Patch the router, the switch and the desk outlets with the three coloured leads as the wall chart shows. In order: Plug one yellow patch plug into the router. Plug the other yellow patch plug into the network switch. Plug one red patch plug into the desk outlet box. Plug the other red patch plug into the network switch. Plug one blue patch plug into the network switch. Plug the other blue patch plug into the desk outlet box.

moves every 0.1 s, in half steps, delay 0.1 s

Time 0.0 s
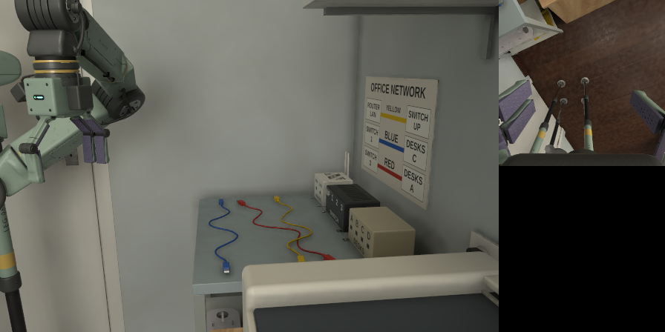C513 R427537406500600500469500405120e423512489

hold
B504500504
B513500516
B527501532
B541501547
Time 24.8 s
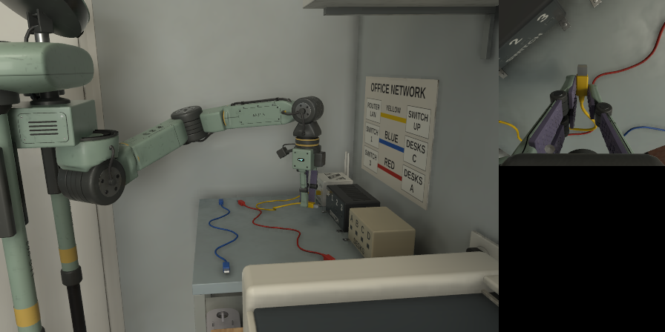C513 R537587516500600500455500411014e455538549

R512502565502462499500
R512502567502462499500e493498504
R513502565502462499500e494494502
R514502567500460500500e496494499
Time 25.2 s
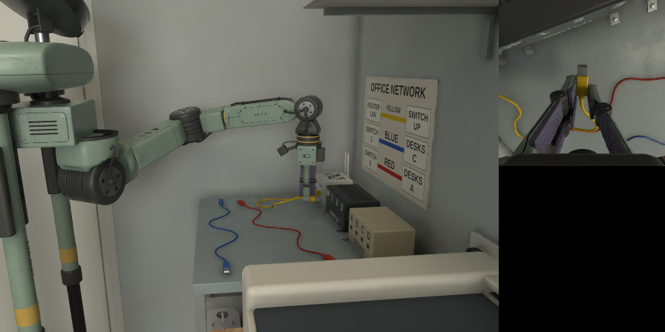C513 R540587531500600500484500401014e453538551

R512506561500464500500
R513510557502468499500
R515522542502476499500
R518534524502486499500
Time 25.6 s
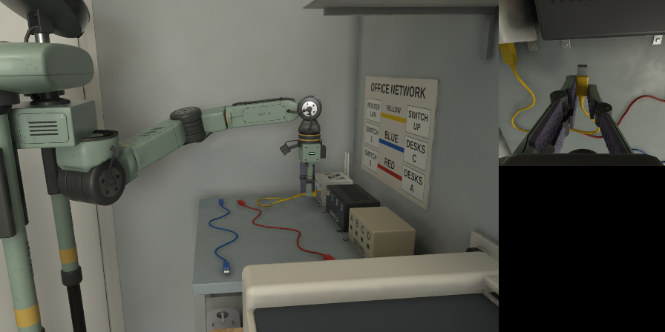C513 R543588542500600500506500400014e453539550

R516536512
R512528505
R506516500499500498500
hold
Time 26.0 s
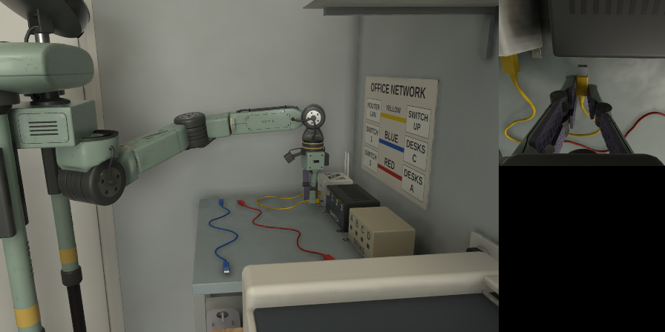C513 R546595544500600501510501400014e456543550

hold
hold
hold
R506500500
R515500502500498500500
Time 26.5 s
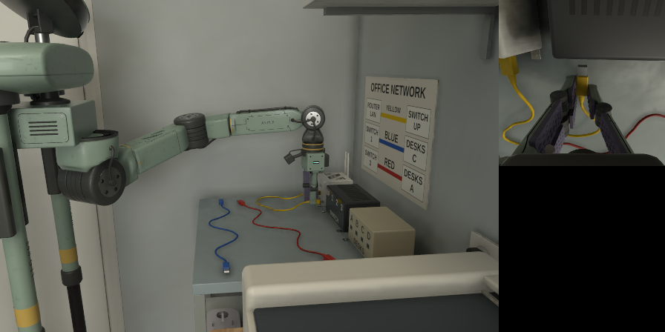C513 R546595544500600500510500400014e456543550

R520500502
R521500502
R521500502e521494485
R521500502
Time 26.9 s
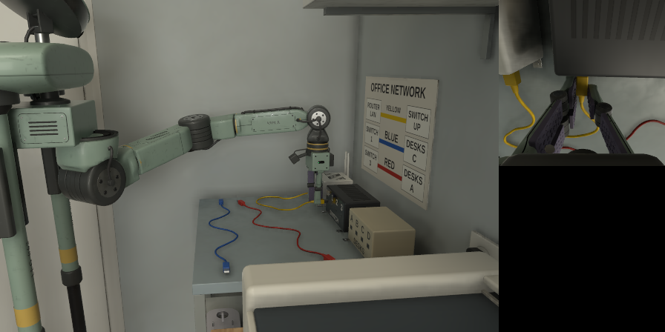C513 R550595545500600500511500401014e459544548

R523500501
R521500502
R520500502
hold
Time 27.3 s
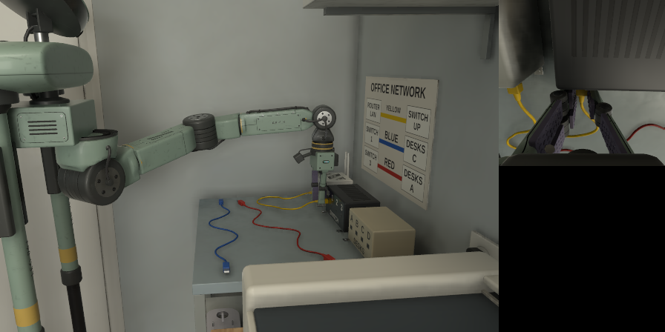C513 R553595545498600500511500401014e463543545

R504500501
R498500501
R498500499
hold
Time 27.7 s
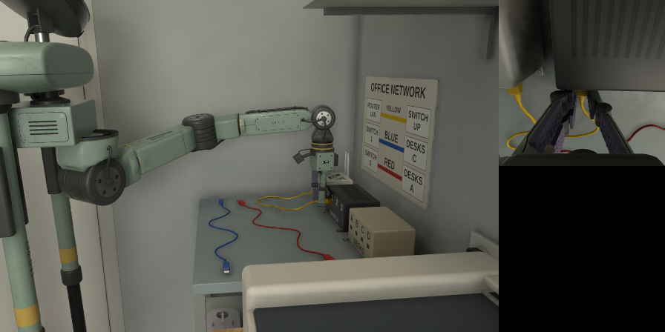C513 R553595545500600500511500401014e463543545

hold
R498500499500500500515
hold
hold
hold
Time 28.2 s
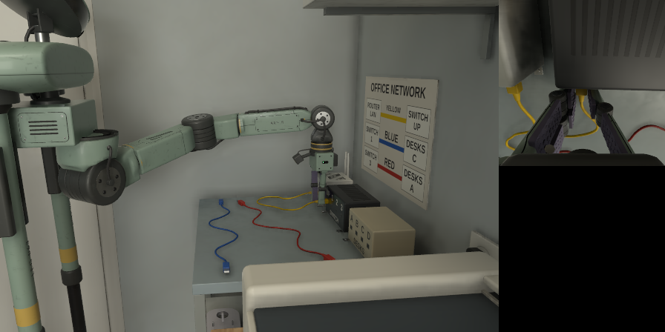C513 R552595545500600500511500401019e462543546

R501500502
hold
R500498500
R495486497
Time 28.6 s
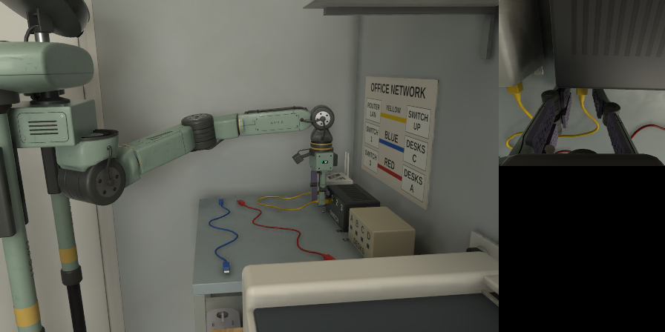C513 R552595545500600500511500401029e462543546

R488472495500502500500
R478460482500510500500
R470458463500520500500
R470464442500530500500e478476509
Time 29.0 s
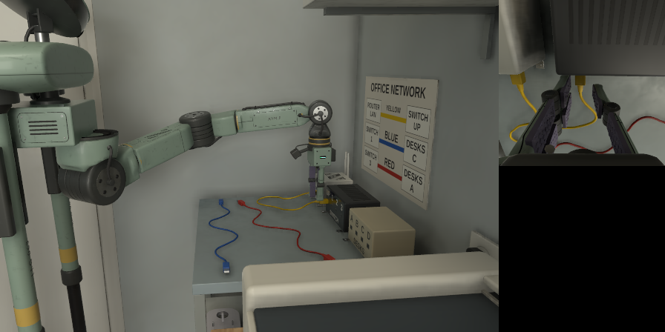C513 R550590543500600500508500400029e460541547

R475478430499534502500e486478502
R485490417499538502500
R495496414498538501500
R499500413498540501500
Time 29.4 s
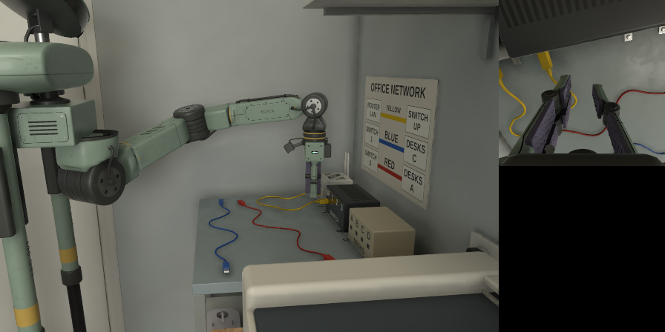C513 R545585529500600500485500401029e457537548

R499500413500540500500e521500485
R500500410500540500500e527494479
R500500412500538500503e527498479
R499500413498538501500e529504479
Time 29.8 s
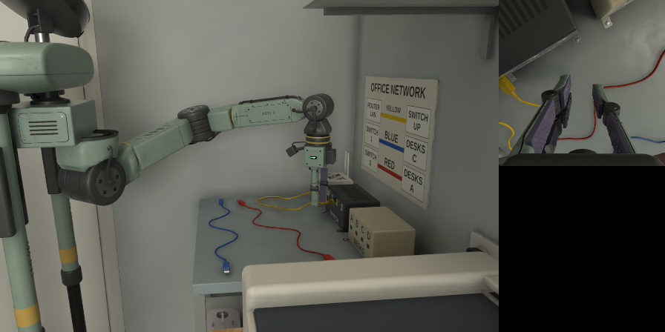C513 R544585511500600500457501410029e461537545

R499502413498538501500e528502477
R499502413500538500500e533500471
R498502411500540500500e534502469
R499510413500540500500e534506469
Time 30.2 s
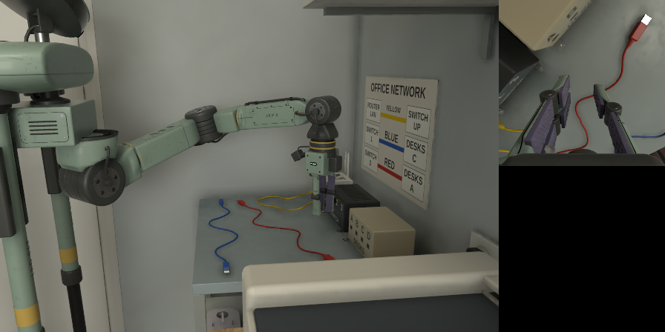C513 R544585493500600500434500425032e467537540

R499518415498538501500e536514468
R500528423498536501500e534516469
R499532429500534500500e532518469
R499526448500526500500e524512476
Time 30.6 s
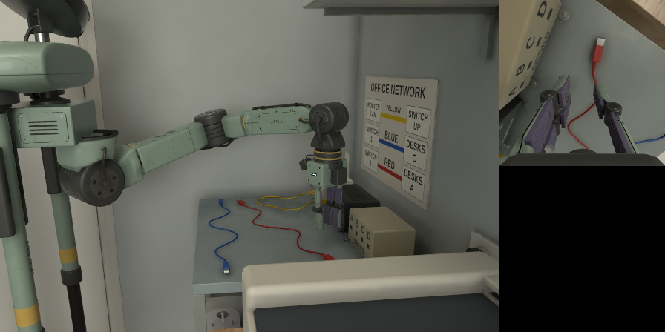C513 R544589475500600500416500446032e475539533

R498516465500518500500
R500508485
hold
hold
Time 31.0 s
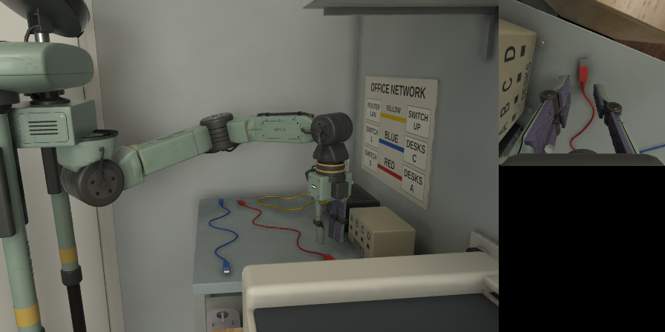C513 R543592467500600500409500458032e478541529

hold
R498514501
R498530501500502500496
R498542501
R498542501500502500496
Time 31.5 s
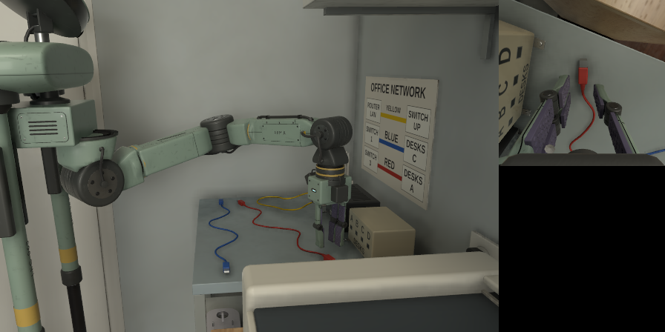C513 R543596467500600500409500458031e478543530

R498536501
R500524500500500500473
R500514500
hold
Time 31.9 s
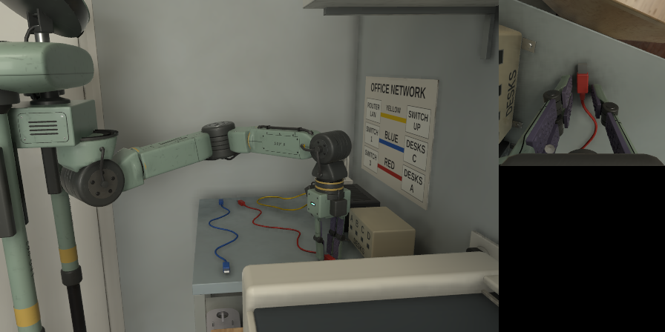C513 R543603467500600500409500459023e478547530

R500502500
hold
hold
R501486502500498500500e496486501
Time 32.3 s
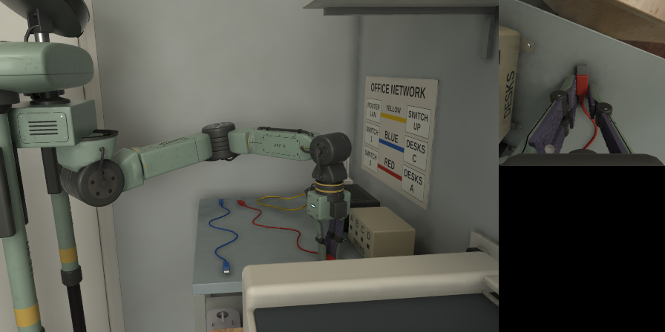C513 R543603467500600500409500459014e478548530

R502472506500494500500e494478502
R502464514500482500500
R501466525500472500500
R503470530500464500500
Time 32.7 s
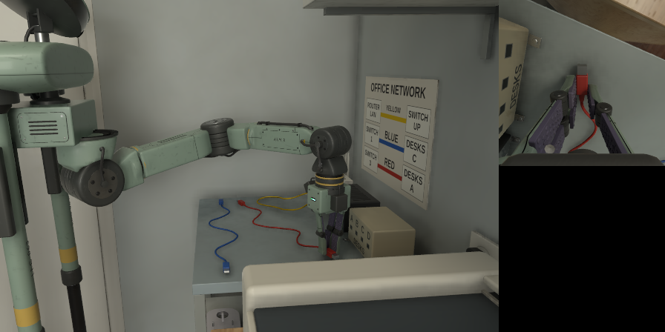C513 R543599469500600500411500454014e478544531

R504474532500460500500
R504480534500460500500e483484513
R503484537500460500500e483484513
R503490539500460500500e485488513
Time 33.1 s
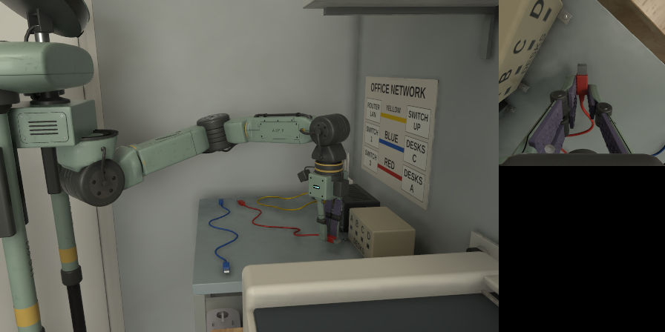C513 R544593475500600500427500432014e475541533

R503494539500460500500
R504500541500460500500
R504500541500460500500
R505502538500460500500
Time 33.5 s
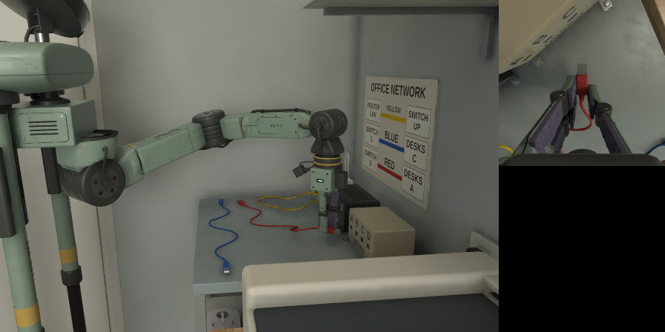C513 R545592484500600500450500413014e471540536

R506502534500460500500e492492507
R511506524500460500500
R515506514500460500500
R518510505500460500500
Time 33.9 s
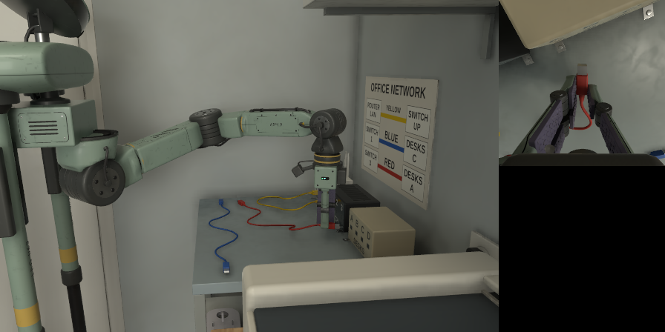C513 R546593490500600500477500403014e470539538

R518512503500462500500
R515510500500468500500
R511506501502476499500e506494492
R506502500501488498500
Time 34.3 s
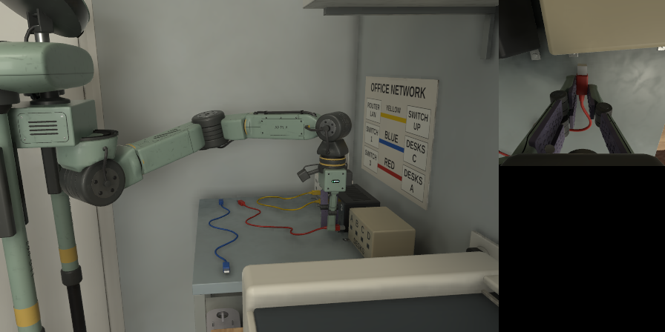C513 R550595491500600500503500400014e472540536

R502500499499496498500
hold
hold
hold
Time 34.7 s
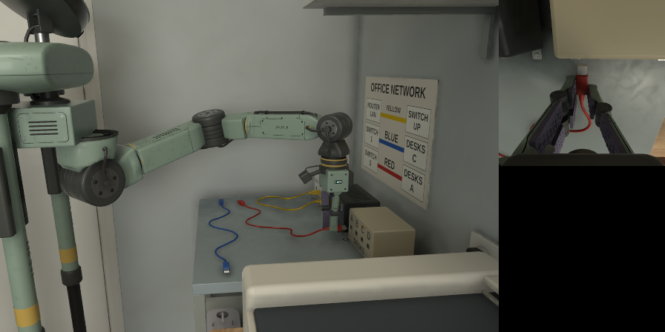C513 R550595491500600500509500400014e472539536

R504500501
R511500501501498502500
R515500502
R516500499
R517500501
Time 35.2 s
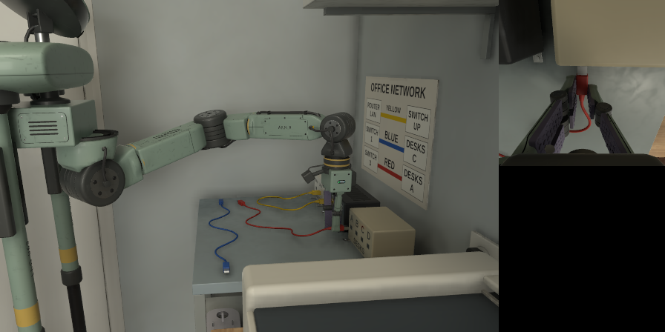C513 R553595491499600500510500400014e474540534

R517500501
R518500503
R520500502
R520500502
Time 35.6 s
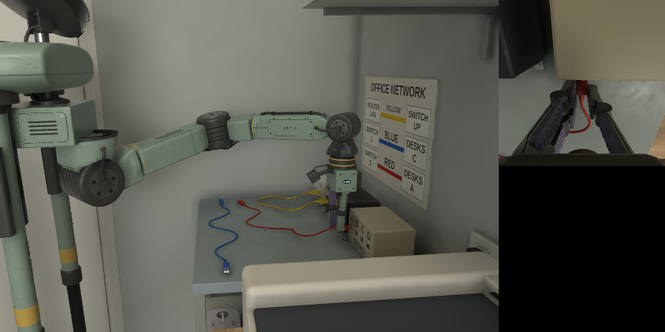C513 R555595492499600500510500400014e475540532

R521502502
hold
hold
R504502501
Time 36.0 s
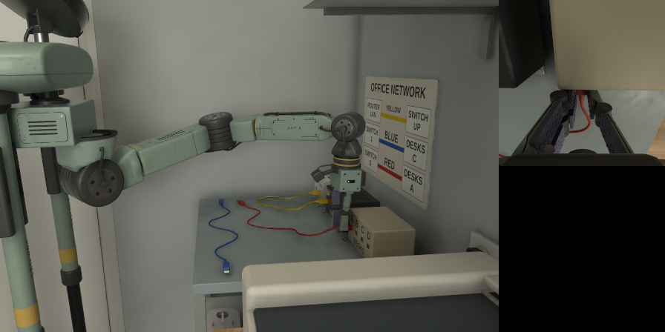C513 R557595492498600500510500400014e477541530

R498502501
hold
R498500501499500498500
hold
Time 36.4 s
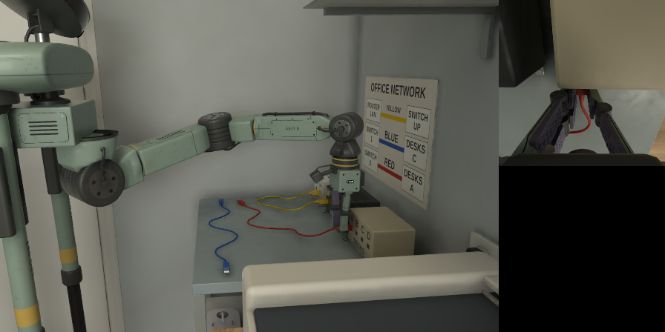C513 R557595492500600500510500400014e476541532

hold
R500500500500500500515
hold
hold
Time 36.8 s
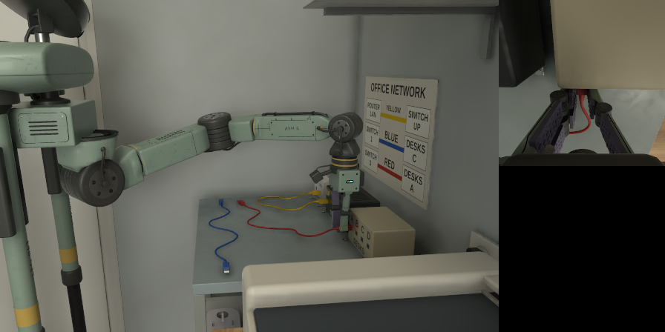C513 R557595492500600500510500400015e476541532

hold
R498498499
R494486500e496486501
R488474502500498500500e489480505
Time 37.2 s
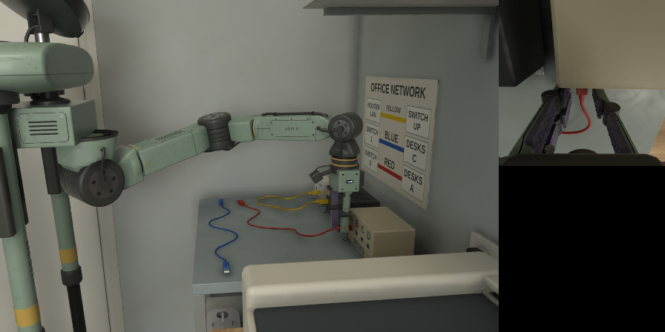C513 R557595492500600500510500401029e476540532

R473462508500490500500e479474515
R460460514500480500500
R454466527500472500500
R448478535498466501500
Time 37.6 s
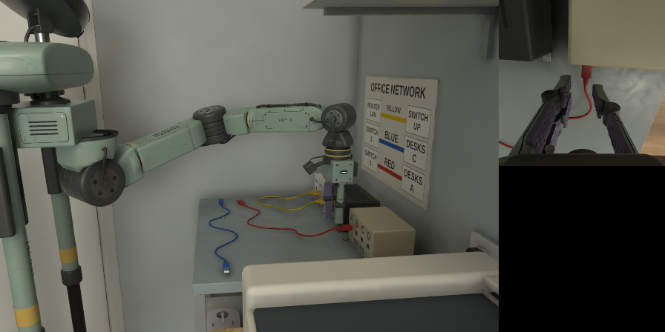C513 R551587494501600500520500402029e469535537

R449490545499462502500
R452494550501462502500e448484537
R457498553501462502500e449484532
R457498557500462500500e447488533
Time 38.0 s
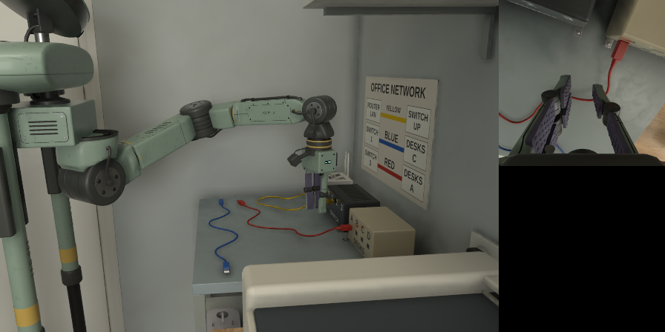C513 R542585502500600500541500409029e461533543

R457500557498462501500e445494533
R459500556498462501500e448492528
R457500557501460502500
R459500556501462502500
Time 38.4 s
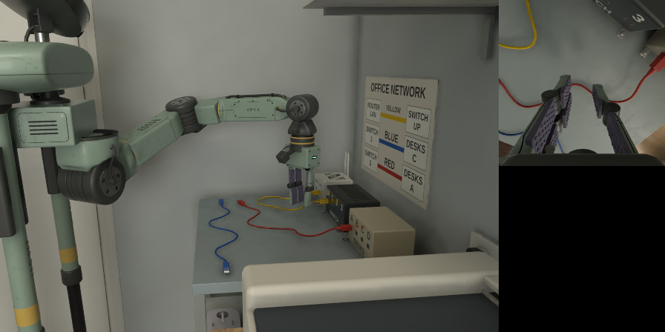C513 R533585513501600500565499424029e450531550

R459500556500464500500
R459500556500462500500
R459500556501462502500e446490516
R458500555501462502503e447486512
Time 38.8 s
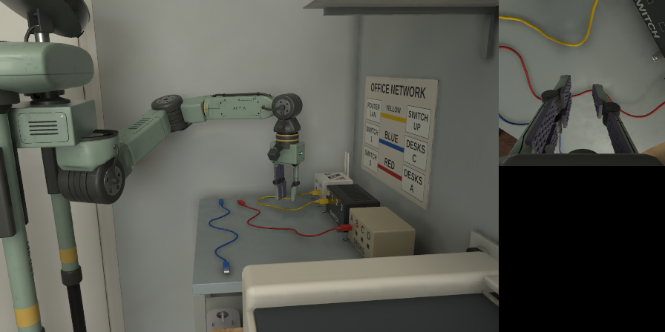C513 R524585525501600500583499445029e438530555

R457500557500462500500
R457500557500462500500
R457500559500462500500
R459500556501462502500
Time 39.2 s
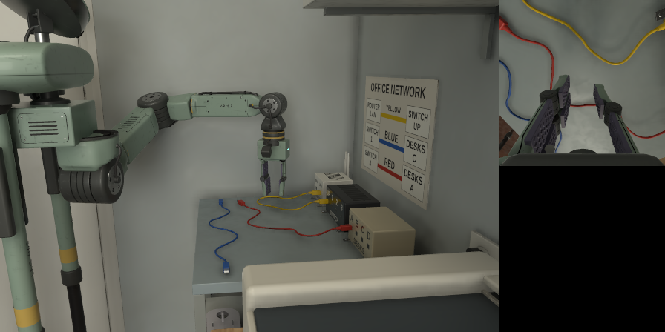C513 R514585538501600500596499472032e424529558

R459500556501462502500e451490504
R459500556500462500500e452488502
R457504557500462500500e452504506
R460508554500462500500e458528513
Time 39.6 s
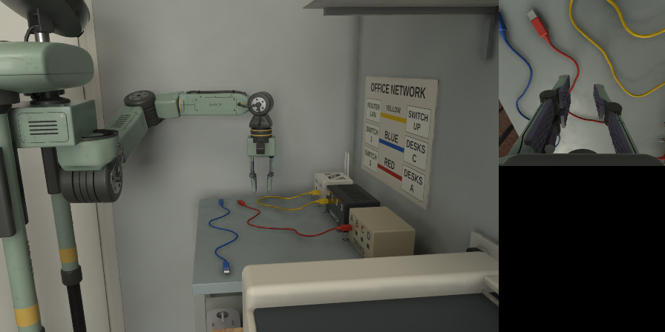C513 R507585549500600500600500496032e417527559

R460516554500460500500e460532512
R461522551500462500500e460518506
R463526549500464500500
R465526544501466502500
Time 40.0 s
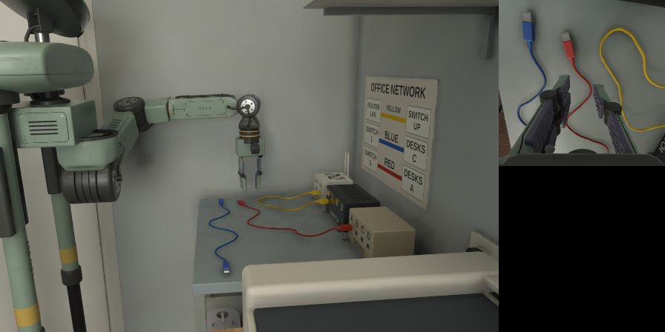C513 R498588560501600500597500524032e408532561

R474522533501476502500
R486514521500484500500
hold
R499502502
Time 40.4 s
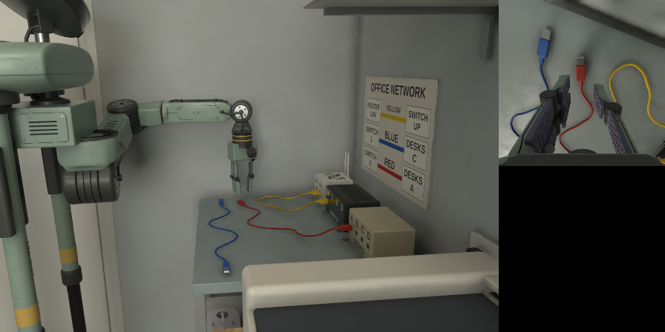C513 R493592567500600500591500541032e403534561

R500500500
hold
R500502500
R501514498
R500528494500502500496
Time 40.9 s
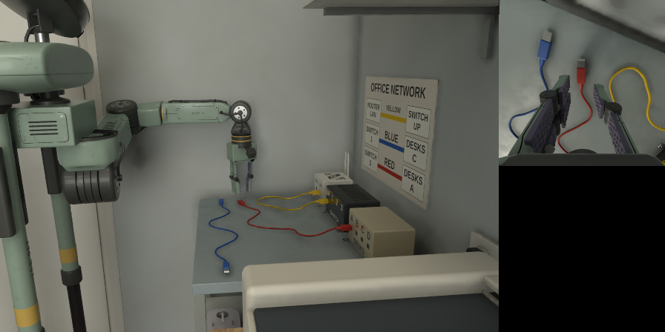C513 R493593567500600500591500542032e402534561

R500540494
R499542496500502500496e501514504
R499536498
R500526500500500500473
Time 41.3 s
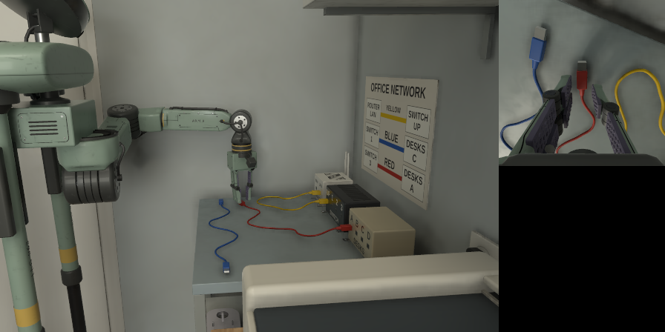C513 R493602566500600500591500541027e402538562

R500514500
R500506500
R500502500
hold
